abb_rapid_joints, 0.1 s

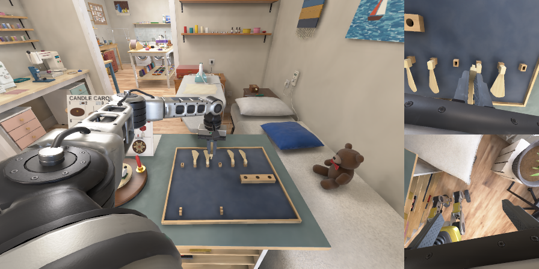R joints 161 65 -120 108 128 -115 44, 300 -320 454, 0 0 -100, 0 -100 0, 110. L joints 73 64 -84 73 88 -80 50, 472 448 93, -2 -4 -100, -66 75 -2, 11. Torso joints 416. Base. Head 50 34. Camera 97 68 538, 53 63 -56, 77 -64 0
T_ROB_R: MoveAbsJ [160.9,65.3,-120.1,108.1,127.9,-115.3,43.9], vmax, fine, tool0;
T_ROB_R: g_MoveTo 110.0;
T_ROB_L: MoveAbsJ [72.9,63.8,-83.8,72.6,88.3,-79.7,49.7], vmax, fine, tool0;
T_ROB_L: g_MoveTo 11.3;
Set_torso [416.1];
Set_base [0.0,0.0,0.0];
Set_head [49.9,34.0];

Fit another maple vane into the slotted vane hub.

T_ROB_L: MoveAbsJ [73.5,71.9,-82.7,81.4,88.5,-82.4,41.2], vmax, fine, tool0;
T_ROB_L: g_MoveTo 0.3;
